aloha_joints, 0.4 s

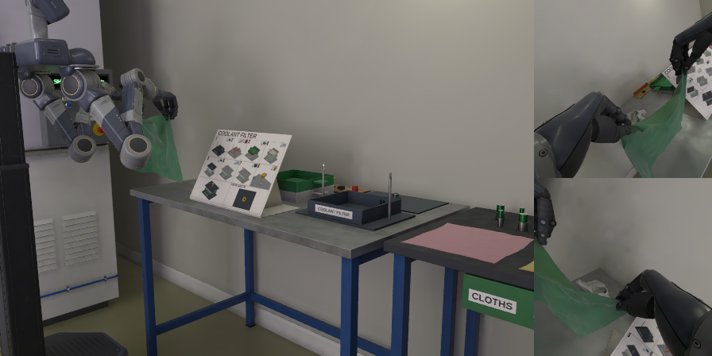R joints 61 46 -57 137 40 -85 28, 444 -169 1182, 39 18 -90, 89 19 42, 0, tips 14 44 125, 22 55 127, 6 52 126, -12 47 122, -28 49 109. L joints -47 38 45 131 11 -106 -21, 443 53 1183, 29 -36 -89, -82 38 -42, 0, tips 15 -40 125, 22 -51 126, 3 -48 126, -12 -47 122, -27 -49 109. Torso joints 682. Base. Camera -614 -1853 1270, 68 72 -17, 72 -69 -1
[-0.817, 0.661, 0.793, 2.293, 0.185, -1.851, -0.365, 0.00, 0.015, -0.040, 0.125, 0.022, -0.051, 0.126, 0.003, -0.048, 0.126, -0.012, -0.047, 0.122, -0.027, -0.049, 0.109, 1.070, 0.799, -1.000, 2.399, 0.695, -1.488, 0.486, 0.00, 0.014, 0.044, 0.125, 0.022, 0.055, 0.127, 0.006, 0.052, 0.126, -0.012, 0.047, 0.122, -0.028, 0.049, 0.109, 0.682, 0.000, 0.000, 0.000]

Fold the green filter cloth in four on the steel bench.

[-0.814, 0.664, 0.792, 2.261, 0.181, -1.828, -0.369, 0.00, 0.022, -0.087, 0.096, 0.018, -0.024, 0.112, 0.006, -0.035, 0.117, -0.012, -0.048, 0.122, -0.028, -0.049, 0.109, 1.066, 0.797, -1.005, 2.368, 0.691, -1.468, 0.472, 0.00, 0.022, 0.092, 0.096, 0.019, 0.026, 0.112, 0.005, 0.037, 0.118, -0.012, 0.047, 0.122, -0.028, 0.049, 0.109, 0.682, -0.071, 0.016, 0.000]
